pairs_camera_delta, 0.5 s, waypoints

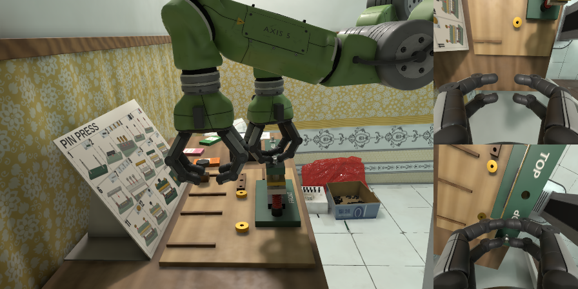R 121 36 727, 8 95 31, 96 -16 23, 0, tips 18 -7 130, 18 6 130, -18 13 131, -18 -12 131. L -10 60 550, 9 95 31, 99 -4 -14, 24, tips 19 20 130, 18 -20 131, -18 -20 131, -18 20 131. Base. Camera 420, -9 -95 -31

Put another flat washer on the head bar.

R: position x=+0 y=+5 z=+2 grip=+19 thumb thumb_x=+0 thumb_y=-11 thumb_z=+1 index index_x=+0 index_y=+12 index_z=+1 middle middle_x=+0 middle_y=+5 middle_z=+0 ring ring_x=+0 ring_y=-6 ring_z=+0 | L: position x=+0 y=+0 z=+0 rotation rx=-0.1 ry=+0.0 rz=+0.0 grip=-1 thumb thumb_x=+0 thumb_y=+0 thumb_z=+0 index index_x=+0 index_y=+0 index_z=+0 middle middle_x=+0 middle_y=+0 middle_z=+0 ring ring_x=+0 ring_y=+0 ring_z=+0 | base forward=+0 left=+0 turn_left=+0.0
